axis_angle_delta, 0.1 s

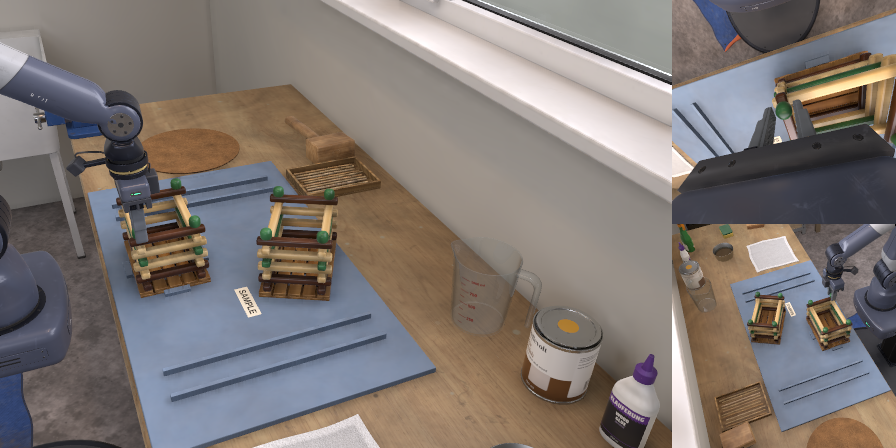R 328 -22 150, 1 0 -100, -1 100 0, 28. Base. Camera 237 -1071 794, 36 77 -53, 91 -41 2

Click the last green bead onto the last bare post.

position: 0.0 0.0 -0.1; rotation: -0.24 0.97 -0.01 0.1; gripper: 0.0
base: 0.0 0.0 0.0
